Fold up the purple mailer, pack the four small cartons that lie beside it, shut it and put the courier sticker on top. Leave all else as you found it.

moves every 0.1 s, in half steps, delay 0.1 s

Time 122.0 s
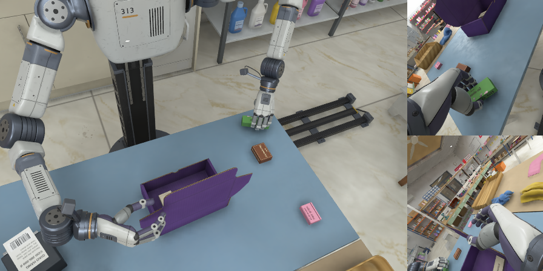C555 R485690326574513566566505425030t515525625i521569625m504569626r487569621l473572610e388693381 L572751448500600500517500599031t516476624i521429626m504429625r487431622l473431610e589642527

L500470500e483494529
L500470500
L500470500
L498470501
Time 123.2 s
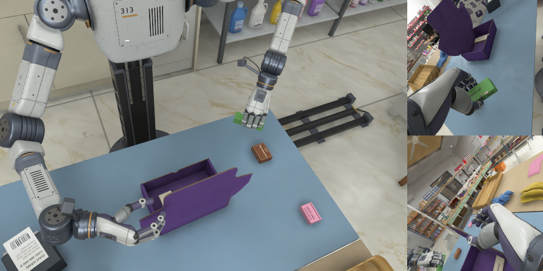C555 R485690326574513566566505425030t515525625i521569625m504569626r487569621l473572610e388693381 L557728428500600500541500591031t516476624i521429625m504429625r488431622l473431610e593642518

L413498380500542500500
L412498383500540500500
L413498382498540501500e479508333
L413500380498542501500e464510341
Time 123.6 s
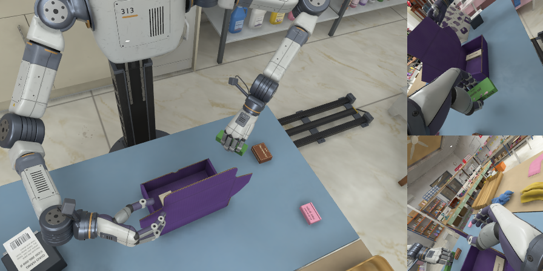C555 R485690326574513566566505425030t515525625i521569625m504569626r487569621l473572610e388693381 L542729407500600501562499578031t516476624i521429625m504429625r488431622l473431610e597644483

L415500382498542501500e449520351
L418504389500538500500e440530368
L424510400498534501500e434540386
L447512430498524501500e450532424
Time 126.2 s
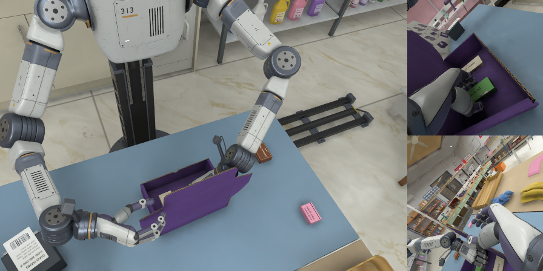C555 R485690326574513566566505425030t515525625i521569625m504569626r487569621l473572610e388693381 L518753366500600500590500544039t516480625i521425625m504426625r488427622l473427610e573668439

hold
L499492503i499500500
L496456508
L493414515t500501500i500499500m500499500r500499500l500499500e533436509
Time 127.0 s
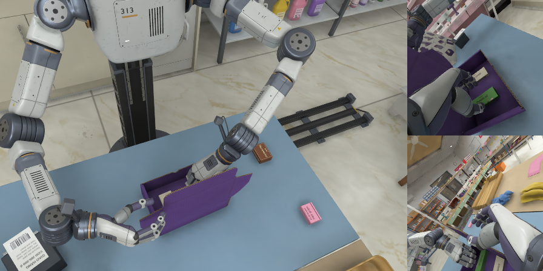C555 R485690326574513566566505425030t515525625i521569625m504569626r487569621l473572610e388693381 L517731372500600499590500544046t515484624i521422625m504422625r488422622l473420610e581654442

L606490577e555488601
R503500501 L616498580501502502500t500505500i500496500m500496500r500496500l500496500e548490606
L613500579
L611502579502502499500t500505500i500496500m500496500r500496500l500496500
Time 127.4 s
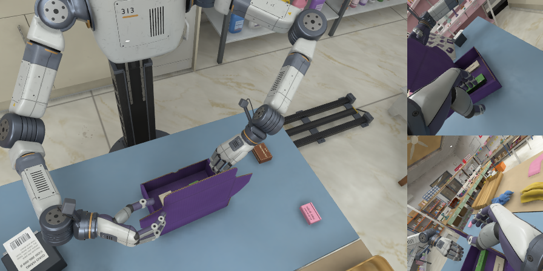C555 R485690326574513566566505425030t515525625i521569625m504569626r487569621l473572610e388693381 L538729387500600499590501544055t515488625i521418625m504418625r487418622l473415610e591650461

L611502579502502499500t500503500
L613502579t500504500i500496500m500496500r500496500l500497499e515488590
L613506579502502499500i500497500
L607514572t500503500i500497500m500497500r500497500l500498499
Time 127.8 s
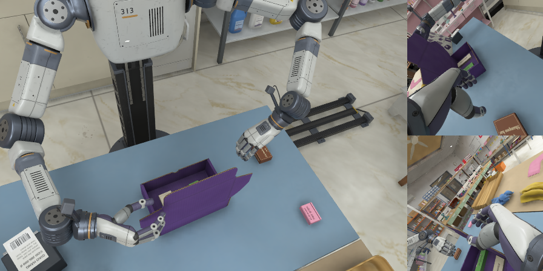C555 R485690326574513566566505425030t515525625i521569625m504569626r487569621l473572610e388693381 L561729403500600499590501543064t515493625i521414625m504414625r487413622l473412610e596649482

L576542553
L547564532t500501500l499496499
L520552514
L508522504
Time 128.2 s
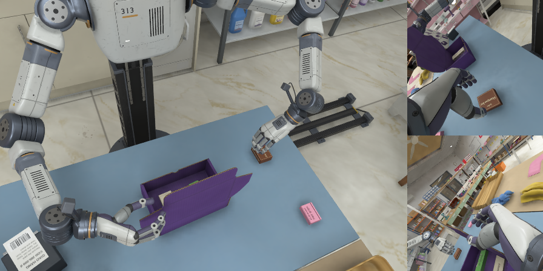C555 R485690326574513566566505425030t515525625i521569625m504569626r487569621l473572610e388693381 L575738414500600500591500542068t515495625i521412625m504412625r487411622l473412609e597651492

hold
L498500501
hold
L500514500500502500500t500497500i500501500m500501500r500501500l500501500
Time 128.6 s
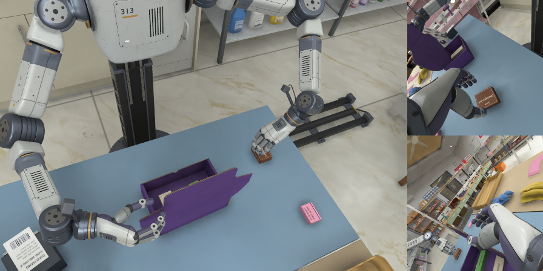C555 R485690326574513566566505425030t515525625i521569625m504569626r487569621l473572610e388693381 L575739414500600500591500542068t515495625i521412625m504412625r487411622l473409609e596652491

L500536500t500493500i500504500m500502500
L500552500500502500500t500498500i500501500m500501500r500502500l500502500e496518478
L500550500t500493500i500505500m500503500
L500544500t500499500i500501500m500501500r500503500l500502500
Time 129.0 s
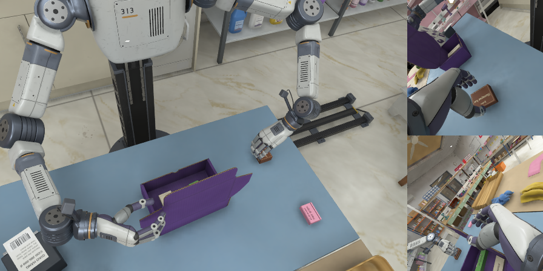C555 R485690326574513566566505425030t515525625i521569625m504569626r487569621l473572610e388693381 L575746414500600500591500541062t515490625i521414625m504413625r487413622l473412609e596654489

L500544500t500494500i500504500m500502500
L500534500t500503500i500499500
Li500499500
Lt500504500
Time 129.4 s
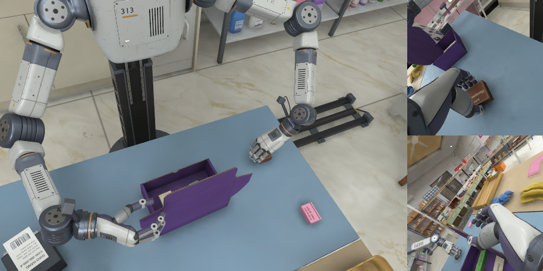C555 R485690326574513566566505425030t515525625i521569625m504569626r487569621l473572610e388693381 L575754414500600500591500541057t515488625i521417625m504415625r487415622l473413609e595658486

hold
Lt500489500i500512500m500512500r500512500l499512500
hold
Lt500490500i500506500m500507500r500506500l500505500
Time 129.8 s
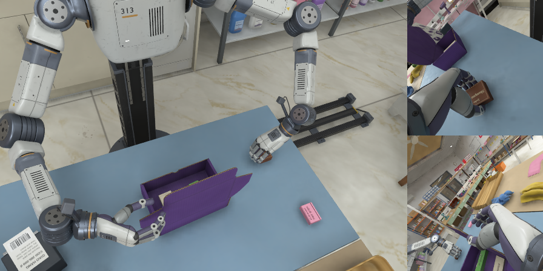C555 R485690326574513566566505425030t515525625i521569625m504569626r487569621l473572610e388693381 L575754414500600500591500541055t515489625i521419626m504418625r487418622l473417609e595659486

Lt500497499i500498499m500497499l500499500
Lt500489498i500501499m500498499r500501499l500499500
Lt501483497i500506499m500501499r500503499
Lt500485497i500508499m500503499r500503499
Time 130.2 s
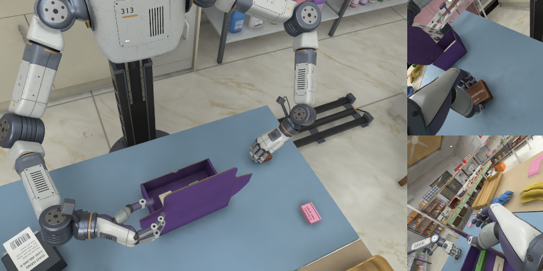C555 R485690326574513566566505425030t515525625i521569625m504569626r487569621l473572610e388693381 L575754414500600500591500541048t516485624i521421625m504421625r487422622l472422609e595658486

Lt500483497i500512499m501507499l500503500
hold
Ll500503500
Lt499483497m500506499
hold
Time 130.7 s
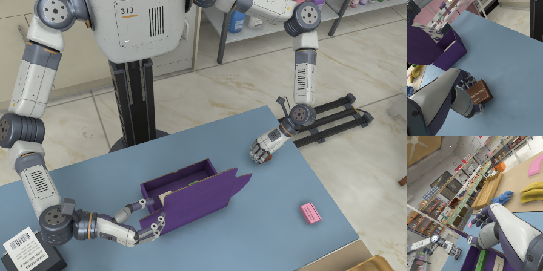C555 R485690326574513566566505425030t515525625i521569625m504569626r487569621l473572610e388693381 L575754414500600500591500541047t516484624i521422625m504422625r487422622l472426609e595659486

hold
hold
hold
hold
L500446500
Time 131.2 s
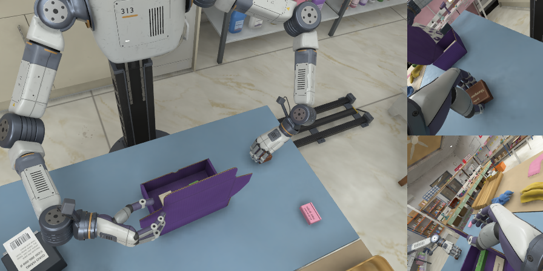C555 R485690326574513566566505425030t515525625i521569625m504569626r487569621l473572610e388693381 L575754414500600500591500541047t515484624i521423625m504422625r487422622l472426609e595659486

L497396499
L481374488e511444530
L455392476e506458506
L426430452e503478471
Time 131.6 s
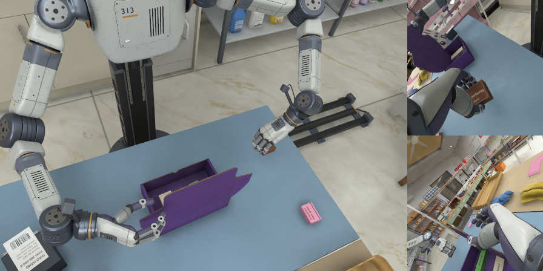C555 R485690326574513566566505425030t515525625i521569625m504569626r487569621l473572610e388693381 L573735412500600500591500541047t515485624i521423625m504422625r487422622l472426609e596651491

L402470435e498496441
L389496427501498502500e493508422
L386500426e487508411
L387500428500498500500e482508407
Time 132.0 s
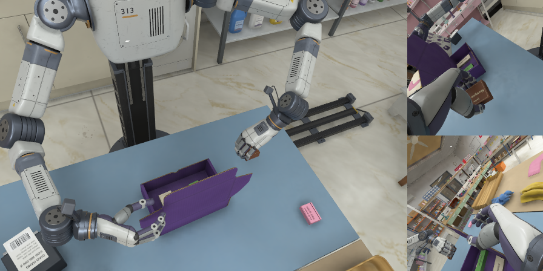C555 R485690326574513566566505425030t515525625i521569625m504569626r487569621l473572610e388693381 L553729399500600500591500542047t515485624i521423625m504422625r487422622l472426609e596649481

L387498428e474502399
L387498428
L387500428498498501500
L386500426e451502399
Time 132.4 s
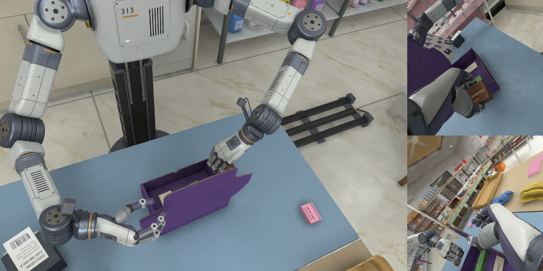C555 R485690326574513566566505425030t515525625i521569625m504569626r487569621l473572610e388693381 L534729387500600501591499542047t515485624i521423625m504422625r487422622l472426609e591650461

L387500428498498501500e442498397
L387498428
L388500430500498500500
L398506434e424510417
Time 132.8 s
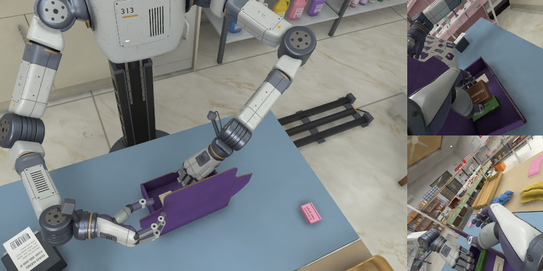C555 R485690326574513566566505425030t515525625i521569625m504569626r487569621l473572610e388693381 L508729370500600500590500543047t515484624i521423625m504422625r487422622l472426609e580651440

L412512442e430510434
L446510466
L478504487498498501500
L502500499
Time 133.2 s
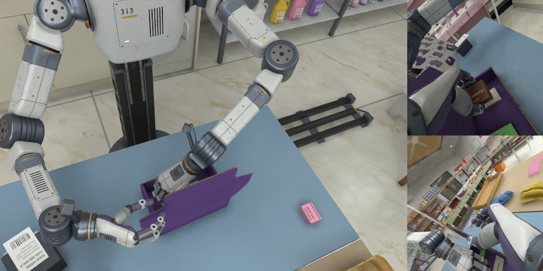C555 R484690326574513566566505425030t515525625i521569625m504569626r487569621l473572610e388693381 L492731360500600501590499544047t515484624i521423625m504422625r487422622l472426609e566653426

hold
hold
hold
L504526492
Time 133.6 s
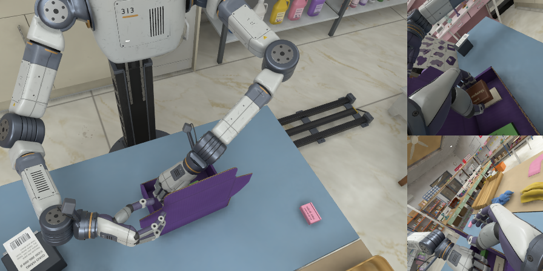C555 R485690326574513566566505425030t515525625i521569625m504569626r487569621l473572610e388693381 L493731360500600500589500545047t515485624i521423625m504422625r487422622l472426609e566653426

L507554485t499483497r501503500
L508576482
L508576482e473552497
L506562487
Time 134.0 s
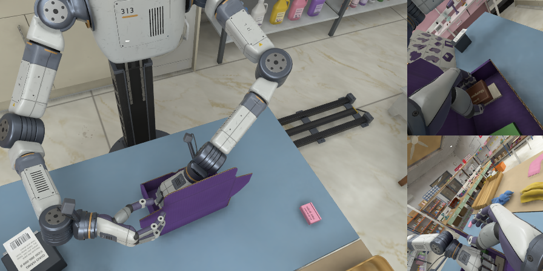C555 R485690326574513566566505425030t515525625i521569625m504569626r487569621l473572610e388693381 L494742357500600501589500545047t515485624i521423625m504422625r488422622l472426609e563660425

L502540495
L500518500
hold
hold
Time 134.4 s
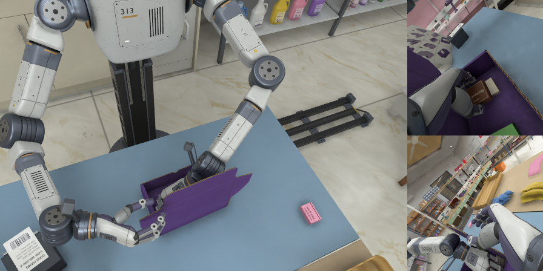C555 R485690326574513566566505425030t515525625i521569625m504569626r487569621l473572610e388693381 L495749356500600500589500545047t515485624i521423625m504422625r488422622l472426609e560667425

L500500500
hold
Lt500491499i500505499m500503499r500501500
Lt501500500i500500501m500501500r500501500
Lt500502500i500498500m500498500r500498500l500498500
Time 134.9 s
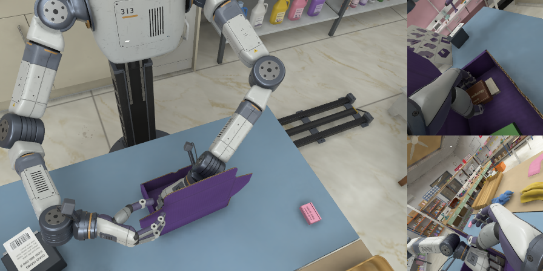C555 R485690326574513566566505425030t515525625i521569625m504569626r487569621l473572610e388693381 L495749356500600500589500545048t515485624i521423625m504422625r488422622l472426609e560667425

Lt500504500i500496500m500495500r500495500l500495500
Lt500504500i500494499m500494500r500494500l500488500
Li500496500m500496500l500491500
Lt500501500m500499500l500494500
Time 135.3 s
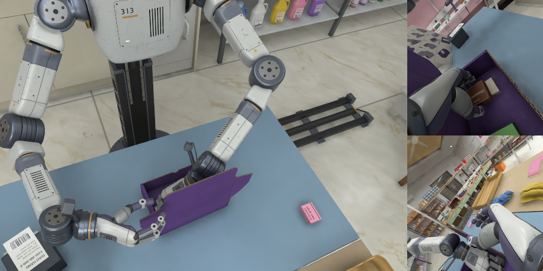C555 R485690326574513566566505425030t515525625i521569625m504569626r487569621l473572610e388693381 L495749356500600500589500545058t515490624i521417625m504417625r488417622l472417609e560667425

hold
L499476504m500499500
L494434513
L502404523500498500500t500501500i500498500m500498500r500498500l500498500e540424505
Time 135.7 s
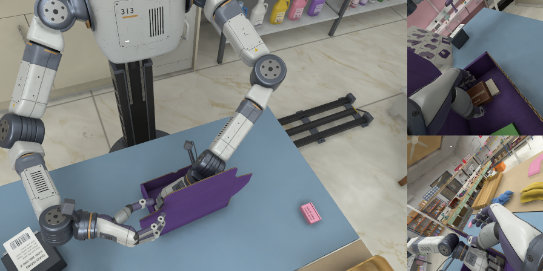C555 R485690326574513566566505425030t515525625i521569625m504569626r487569621l473572610e388693381 L495746357500600500589500545059t515490624i521417626m504416625r488416622l472414609e560666425

L517402534500492500500
L551430548500482500500t500503500i500496500m500497500r500496500l500497500
L587466560500474500500t500503500
L613492568502466499500t500505500i500496500m500496500r500496500l500497499e581458586
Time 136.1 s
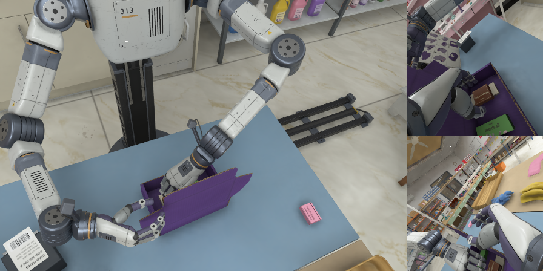C555 R484690326574513566566505425030t515525625i521569625m504569626r487569621l473572610e388693381 L501729365500600499585500552064t515492624i521413626m504414625r488413622l472410609e571651430

L618502570503464501500e573466593
L619502572501464502500t500505500i500496499m500496500r500496500l500496499e569470603
L617502573500464500500t500503500
L621502565502462499500t500504500i500496500m500496500r500496500l500497499
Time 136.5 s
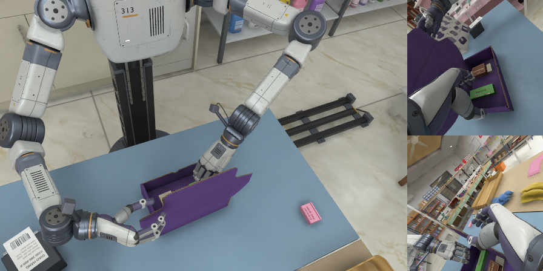C555 R485690326574513566566505425030t515525625i521569625m504569626r487569621l473572610e388692381 L525729379500600499570501572073t515497624i521409625m504409625r488409622l472406608e586643449

L624502551502460499500
L631504528502456499500t500503500i500498500m500497500r500498500l500497499e527492588
L631502498502454499500t500501500
L630500464502452499500
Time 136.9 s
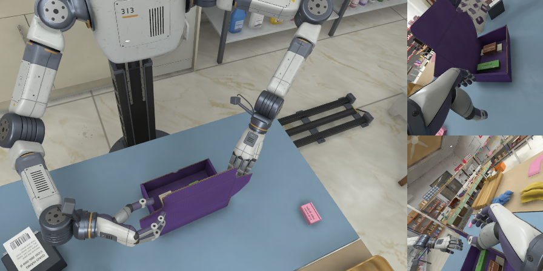C555 R485690326574513566566505425030t515525625i521569625m504569626r487569621l473572610e388693381 L550730388500600500545500589080t515501624i521406625m504406625r488406622l472404607e595642471

L623498441500452500500
L621500429499452498500
L618500426499452498500e490502459
L617500424499452498500e486502448
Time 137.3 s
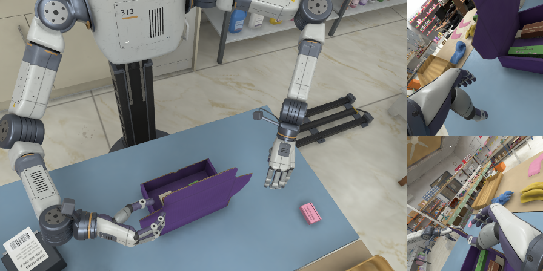C555 R485690326574513566566505425030t515525625i521569625m504569626r487569621l473572610e388693380 L576729377500600500513500599081t515501624i521405625m504405625r488405622l473404607e595642472

L615500423499452498500e481506441
L614506426499454498500e477520436
L615506423499454498500e469528426
L596526436499460498500e464536428
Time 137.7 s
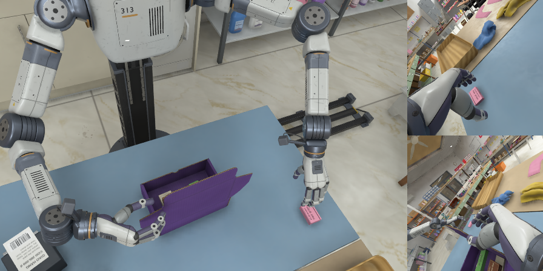C555 R485690326574513566566505425030t515525625i521569625m504569626r487569621l473572610e388692381 L599730362499600500480500598081t515501624i521405625m504405625r488405622l473404607e592644461

L564554454499472498500e460552436
L534562475499486498500e467550455
L511540490
hold
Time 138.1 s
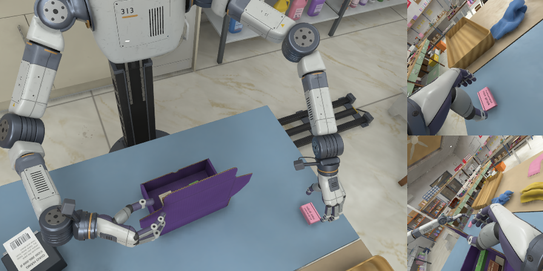C555 R485690326574513566566505425030t515525625i521569625m504569626r487569621l473572610e388693381 L611738354499600500464499593081t515501624i521405625m504405625r488405622l473404607e585653449

hold
hold
hold
hold
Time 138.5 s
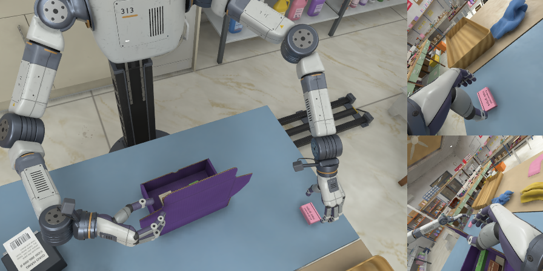C555 R485690326574513566566505425030t515525625i521569625m504569626r487569621l473572610e388693381 L611739354500600500464500593081t515501624i521405625m504405625r488405622l473404607e584654448

hold
L501500497
hold
hold
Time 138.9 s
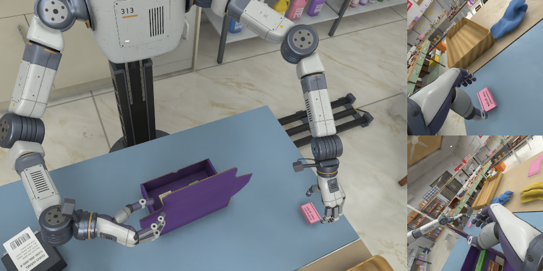C555 R485690326574513566566505425030t515525625i521569625m504569626r487569621l473572610e388693381 L612739353500600500464500593081t515501624i521405625m504405625r488405622l473404607e584654448

hold
L498526501t500499500i500501500m500501500l500501500
L498548501t500498500i500502500r500502500l500502501
L498558501t500494501i500504501m500502500
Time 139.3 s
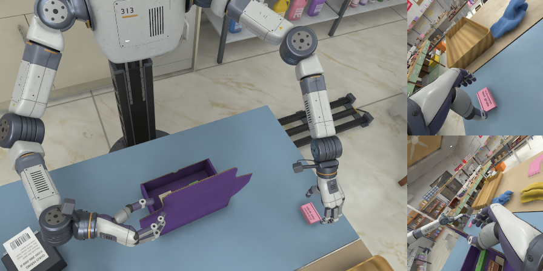C555 R485690326574513566566505425030t515525625i521569625m504569626r487569621l473572610e388693381 L611742354500600500464500593080t515501624i521406625m504405625r488405622l473406607e584655447

L502548499500498500500t500497500i500503500m500504500r500503500l499500500
L500544500t500495500i500504500m500502500
L501540502t500501500i500499500
L500526500t500501500i500499500m500501500
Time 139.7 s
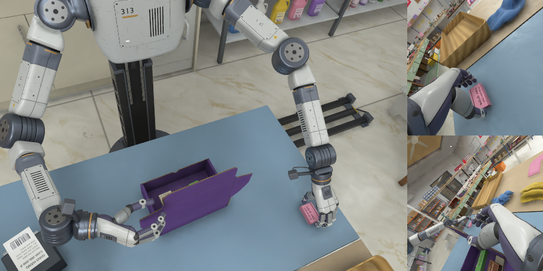C555 R485690326574513566566505425030t515525625i521569625m504569626r487569621l473572610e388693381 L611751353500600500463500593072t515496624i521410625m504408625r488408622l472407608e579664444

hold
hold
L500500500t500495500i500506500m500506500r500505500l500508502
Lt500489500i500512500m500512500r500511500l500509502
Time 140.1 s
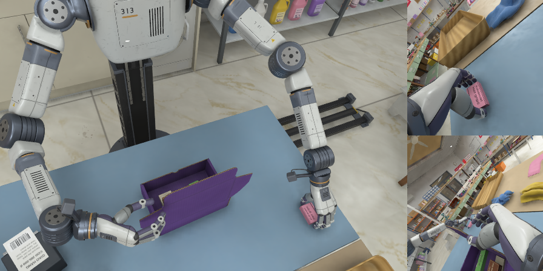C555 R485690326574513566566505425030t515525625i521569625m504569626r487569621l473572610e388693381 L611754353500600500463500593072t515497625i521409625m504409625r488409622l472407608e578667443

Lt500489500i500511500m500511500r500511500l500508501
Lt500497500i500501500m500499500r500505500
Lt501489500i500502500m500499500r500500499
Lt501481499i499505500m500501500r500501499
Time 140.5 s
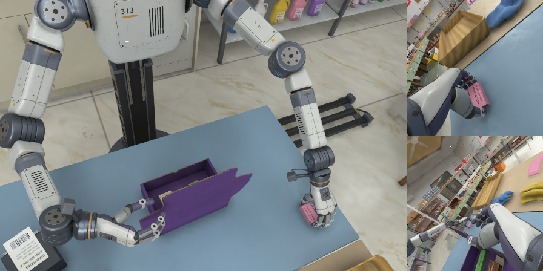C555 R485690326574513566566505425030t515525625i521569625m504569626r487569621l473572610e388693381 L612754354500600500463500593062t515493625i521416625m504416625r487417622l472417609e578667443

Li499507500
Lt500482498i500510499m500506499l500502500
Li500511499
hold
Lt499483498
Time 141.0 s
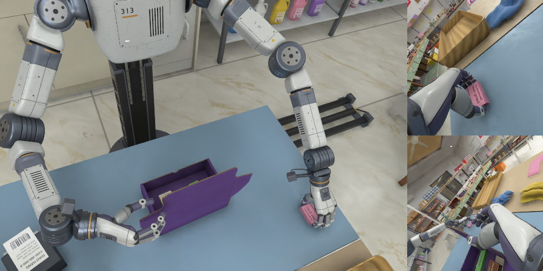C555 R485690326574513566566505425030t515525625i521569625m504569626r487569621l473572610e388693381 L612754354500600500463500593060t516491625i521416625m504416625r487416621l472419609e578667443

hold
hold
L499446498
L496396501500502500500e549412529
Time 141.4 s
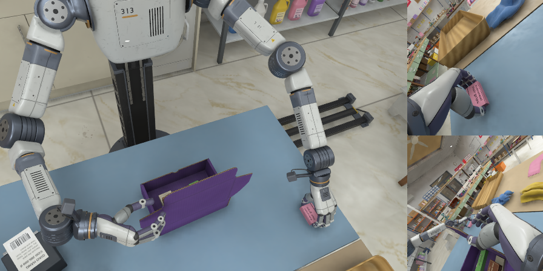C555 R485690326574513566566505425030t515525625i521569625m504569626r487569621l473572610e388693381 L611754354500600500463500593060t515491624i521416625m504416625r487416621l472419609e578667443

L483370512500510500500e557392548
L455394529502520499500e548412557
L424430544500534500500e543442567
L399470557501546502500e535466568
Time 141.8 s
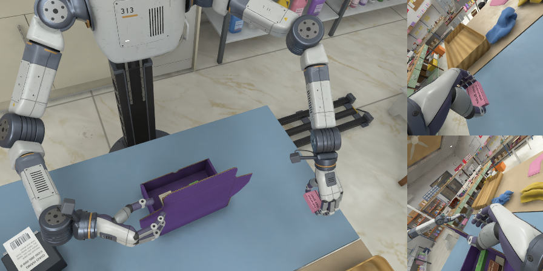C555 R485690326574513566566505425030t515525625i521569625m504569626r487569621l473572610e388693381 L606731357501600500472500596060t515491624i521416625m504416625r487416621l472419609e587649452

L386496566501552502500e528484566
L384498567501554502500e521486558
L380500568501554502500
L381498566501554502500
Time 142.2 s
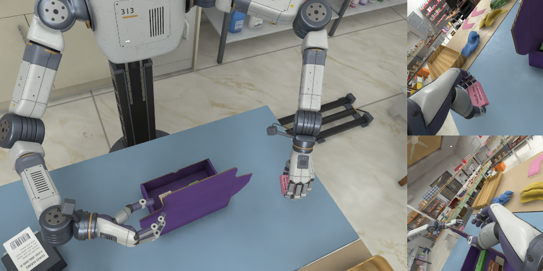C555 R485690326574513566566505425030t515525625i521569625m504569626r487569621l473572610e388693381 L583730370501600500507500600060t515491624i521416625m504416625r487416621l472419609e593644465

L379500566501554502500
L383500565501554502500e506498521
L380500562501556502500
L378500552500556500500
